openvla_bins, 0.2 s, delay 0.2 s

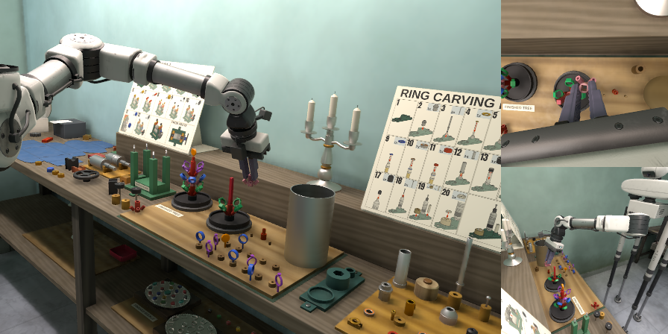R -1 18 1066, 13 79 60, 88 19 -44, 13. Camera 461, 7 -96 -27

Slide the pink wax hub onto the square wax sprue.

118 120 127 129 120 126 23
